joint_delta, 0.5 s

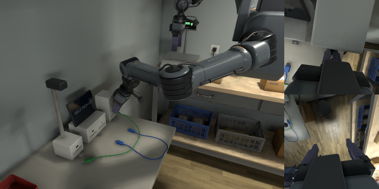R joints 159 3 -134 113 -27 51 -158, 392 -19 348, 0 0 -100, 0 -100 0, 94. L joints 70 48 -81 89 -63 -27 122, 609 291 57, 42 1 -91, 1 -100 0, 11. Torso joints 511. Base. Camera 169 1040 603, 33 -82 -46, -92 -38 2

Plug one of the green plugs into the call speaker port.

R500499498496500501497500 L505491504479511503479489 B500500500
